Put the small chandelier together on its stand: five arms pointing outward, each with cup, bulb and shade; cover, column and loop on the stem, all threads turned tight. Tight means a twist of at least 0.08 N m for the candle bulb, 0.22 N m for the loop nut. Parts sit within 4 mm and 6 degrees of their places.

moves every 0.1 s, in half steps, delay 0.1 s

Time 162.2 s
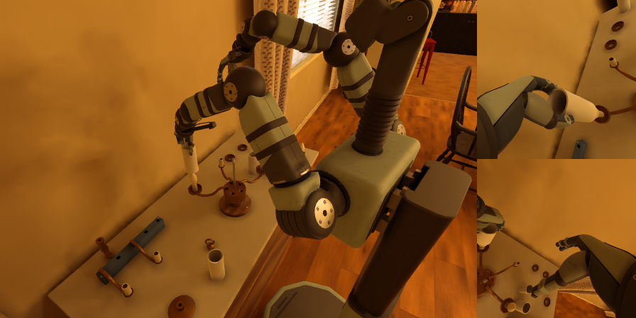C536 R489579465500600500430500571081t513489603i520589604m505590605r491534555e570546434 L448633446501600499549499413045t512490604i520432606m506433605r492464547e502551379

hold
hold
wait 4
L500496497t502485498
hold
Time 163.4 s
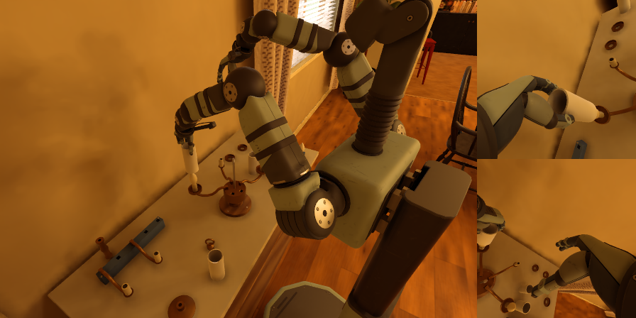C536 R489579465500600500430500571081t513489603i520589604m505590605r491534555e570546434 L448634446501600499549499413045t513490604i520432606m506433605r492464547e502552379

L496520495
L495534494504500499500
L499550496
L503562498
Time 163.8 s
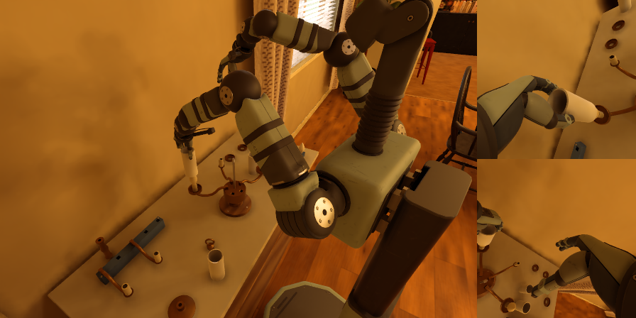C536 R489579465500600500430500571081t513489603i520589604m505590605r491534555e570546434 L447639446501600502549501413045t513490604i520432606m506433605r492464547e500553380

L503566500
L503562500
L504546499
L504528499
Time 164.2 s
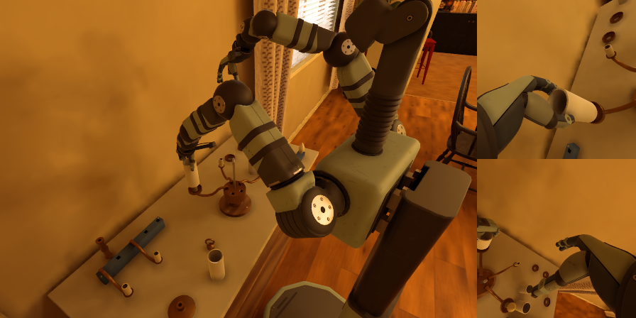C536 R489580465500600500430500571081t513489603i520589604m505590605r491534555e570546434 L447653446501600502549501413045t513490604i520432606m506433605r492464547e496560383

L504512499
L504506499
hold
hold
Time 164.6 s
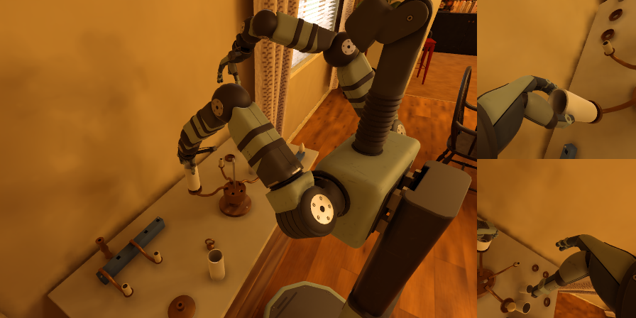C536 R489579465500600500430500571081t513489603i520589604m505590605r491534555e570546434 L447657446501600502549501413045t513490604i520432606m506433605r492464547e494562385

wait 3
L503498500
L503502500
L504506502
L504508502
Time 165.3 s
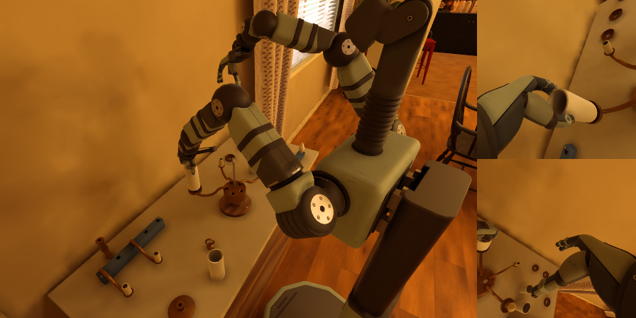C536 R489579465500600500430500571081t513489603i520589604m505590605r491534555e570546434 L447657446501600502549501413045t513490604i520432606m506433605r492464547e494563385

L503510500
L502510499
L503510498
L504508499
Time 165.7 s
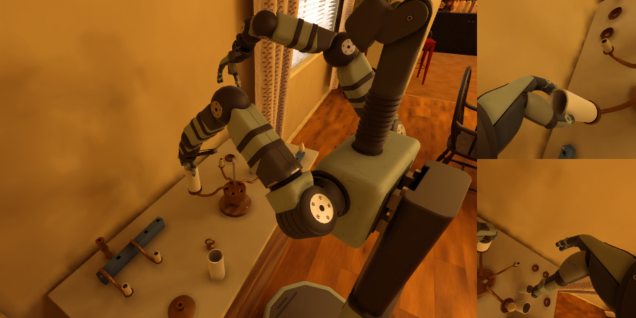C536 R489579465500600500430500571081t513489603i520589604m505590605r491534555e570546434 L447660446501600502549501413045t513490604i520432606m506433605r492464547e494564386

L507508500
L507508500
L506508498
L504508499t500485498
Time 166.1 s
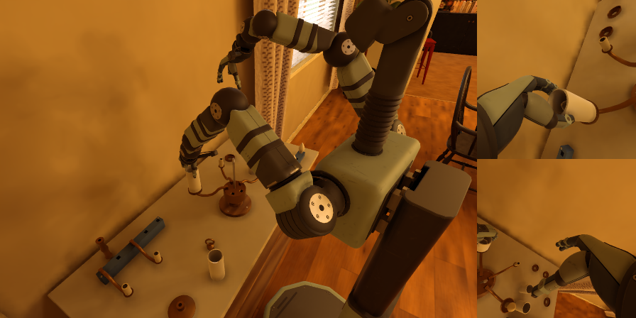C536 R489579465500600500430500571081t513489603i520589604m505590605r491534555e570546434 L448662446501600502549501413045t513490604i520432606m506433605r492464547e493565387

hold
L502498499
hold
L502498499
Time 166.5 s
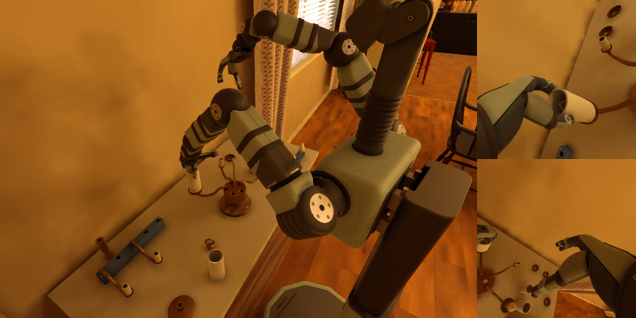C536 R489579464500600500430500571081t513489603i520589604m505590605r491534555e570546434 L448662446501600502549501413045t512490604i520432606m506433605r492464547e493566387

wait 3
Lt501488499i499506499m500506499
Lt500495500i500502500m500502500
L503496500t500501500i500499500m500499500
L504492499
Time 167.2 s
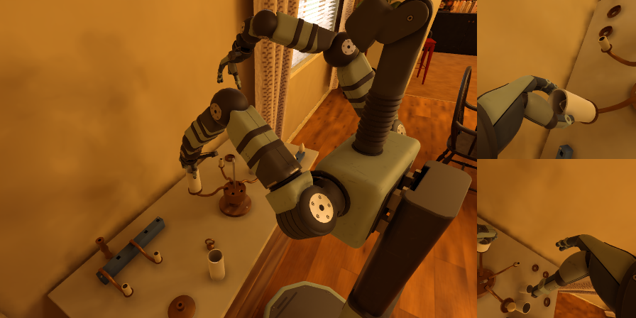C536 R489579465500600500430500571081t513489603i520589604m505590605r491534555e570546434 L448662446501600502549501413046t512491604i520432605m506433606r492464547e493566387

L503486498i500499500m500499500
L502476499t500501500i500499500m500499500
L502458499t500502500i500497500m500497500
L502446496500498500500t500506500i500494500m500494500r500501502
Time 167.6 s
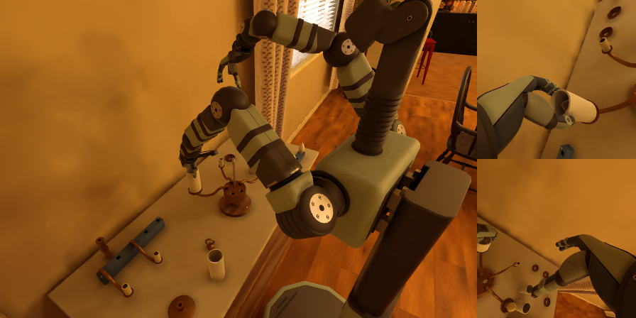C536 R489579465500600500430500571081t513489603i520589604m505590605r491534555e570546434 L448660446501600502549501413050t512493604i520430606m506431606r492464547e494564386

L496450485500488500500t500506500i500493500m500493500r500501504
L488462471500476500500r500502505
L479488456500460500500r500501505
L470514440498446501500r500501504
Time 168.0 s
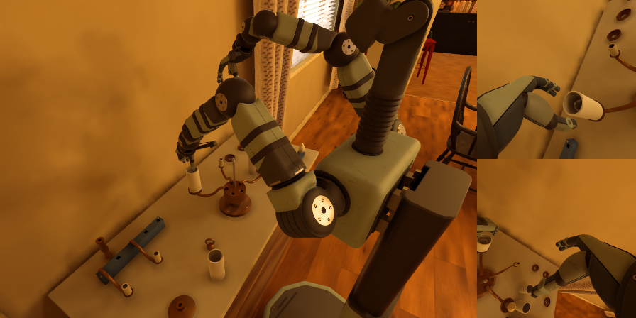C536 R489579465500600500430500571081t513489603i520589604m505590605r491534555e570546434 L446650443501600502557501418062t512498604i520423606m506424606r492466551e497558383

L464540425498432501500
L459558416498424501500
L457568409498420501500r500500501
L456570408498418501500t500499500
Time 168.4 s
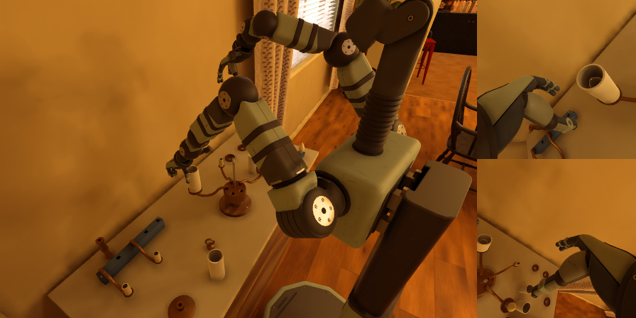C536 R489579465500600500430500571081t513489603i520589604m505590605r491534555e570546434 L439658428500600502588501452064t512499604i520423606m506423606r492467555e498559384

L456570411498418501500
L456570411498418501500
L457570409498418501500
L456570408498418501500
